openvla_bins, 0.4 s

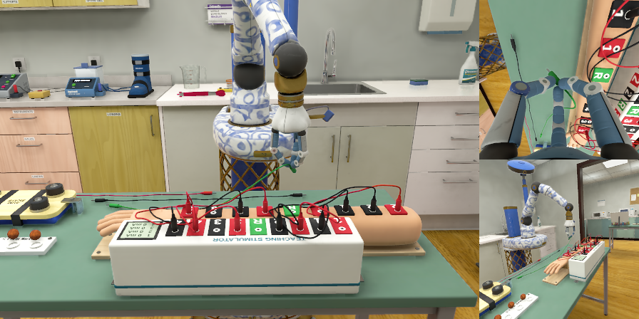R 129 8 925, 7 91 40, -46 38 -80, 5, tips 0 -15 147, 8 3 144, -8 3 144. Base. Camera 1297, -2 -94 -34

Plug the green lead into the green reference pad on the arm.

121 123 95 69 69 127 0 128 128 128 128 128 128 128 128 128 128 128 128
